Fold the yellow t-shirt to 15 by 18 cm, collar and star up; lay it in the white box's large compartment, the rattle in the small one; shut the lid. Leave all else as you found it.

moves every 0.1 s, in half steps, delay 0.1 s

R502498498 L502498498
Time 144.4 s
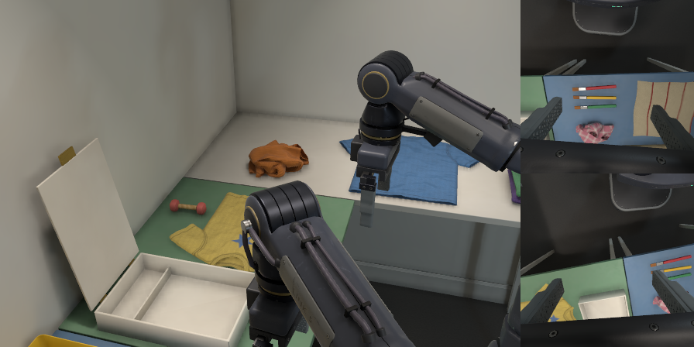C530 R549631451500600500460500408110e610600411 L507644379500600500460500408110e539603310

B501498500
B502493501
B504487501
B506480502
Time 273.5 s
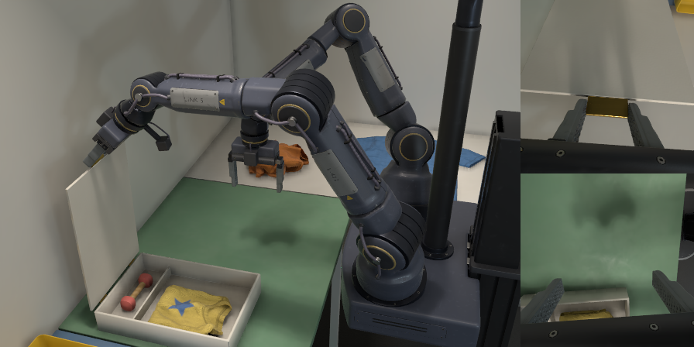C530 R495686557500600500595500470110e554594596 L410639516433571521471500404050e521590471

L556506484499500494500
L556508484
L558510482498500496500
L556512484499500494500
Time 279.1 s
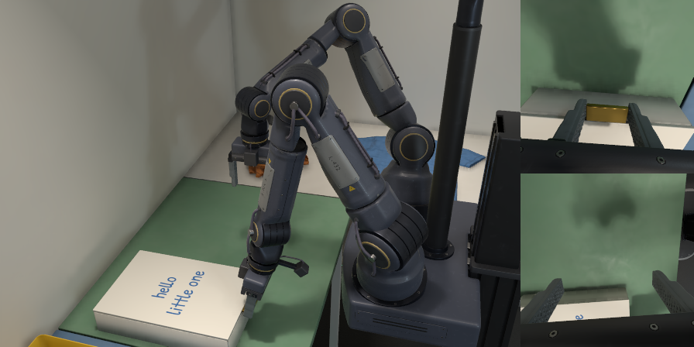C530 R495686557500600500596500470110e554594596 L491726491480598506470500404050e519592485

L504502500500500500510
L504500500500500500518
hold
hold
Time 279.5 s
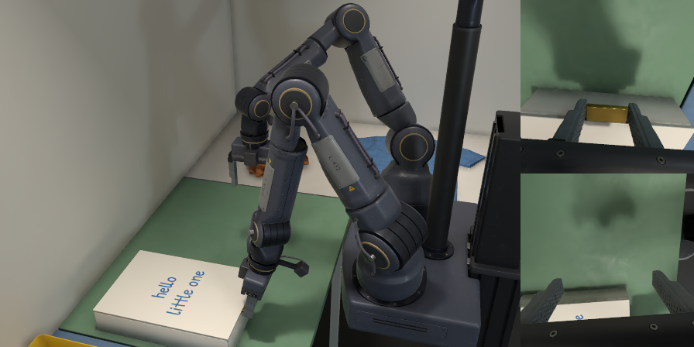C530 R495686557500600500595500470110e554594596 L491726491479598506471500404050e519592485

hold
hold
L502498498
L502496498500500498509
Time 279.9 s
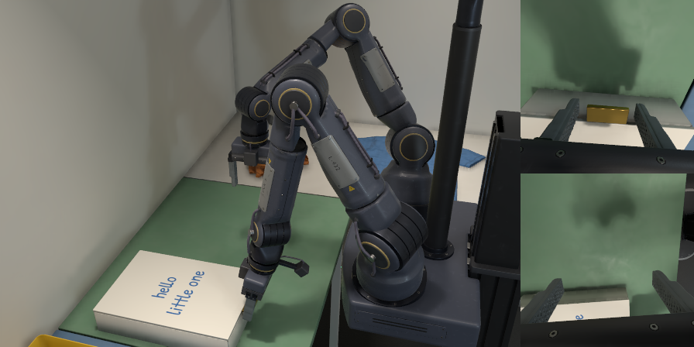C530 R495686557500600500595500470110e554594596 L491726491480598506470500404068e519592485

L504488500
L506476499500500498509
L508466497
L508460497498500498509
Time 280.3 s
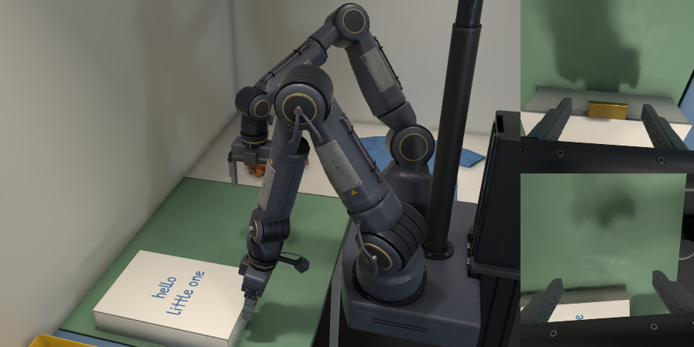C530 R495686557500600500595500470110e554594596 L492723491481598506470500404086e520591478

L506458499
L504456498498500496503
L504450498499500494500
L504444500499500494503
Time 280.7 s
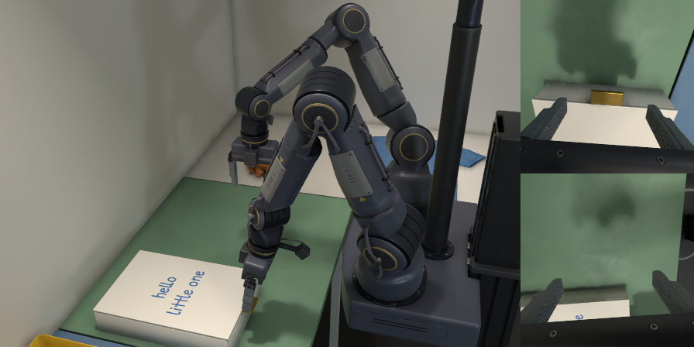C530 R495686557500600500595500470110e554594596 L493714490484599505470500404098e528587464

L504438500499500494500
L504432500499500494503
L504428500499500494500
L504432500499500494503
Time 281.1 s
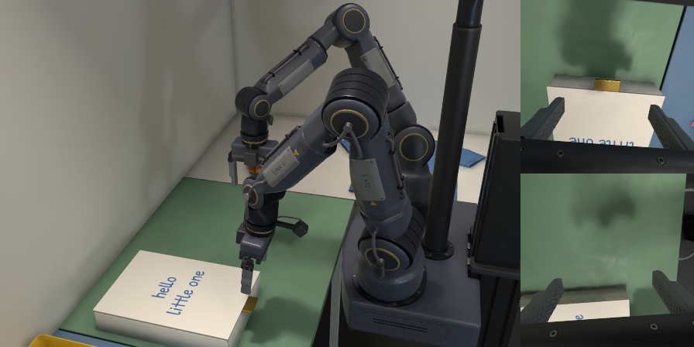C530 R495686557500600500595500470110e554594596 L493700490488599504470500404104e539585454

L502434500497500494500
L502440500497500494503
L502448500499500494500
L502460500499500494500
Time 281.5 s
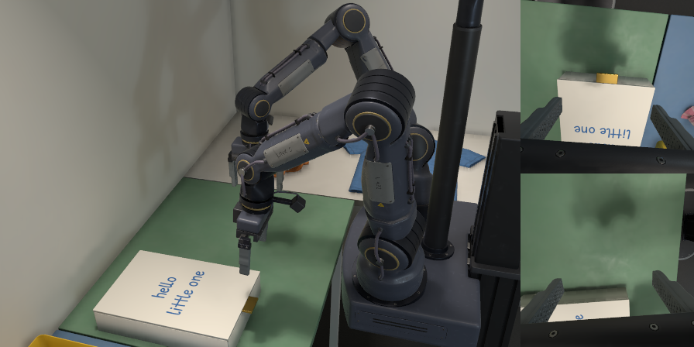C530 R495686557500600500595500470110e554594596 L493687490493600502470500404110e547584449

L502480500
L502492500
hold
hold
hold
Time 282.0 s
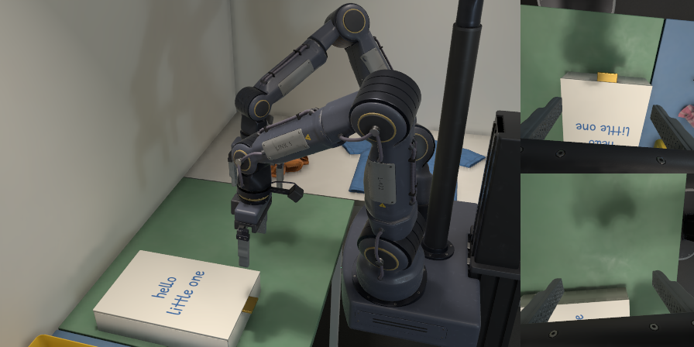C530 R495686557500600500596500470110e554594596 L493683490495600502470500404110e549584448

hold
L500500500
hold
hold
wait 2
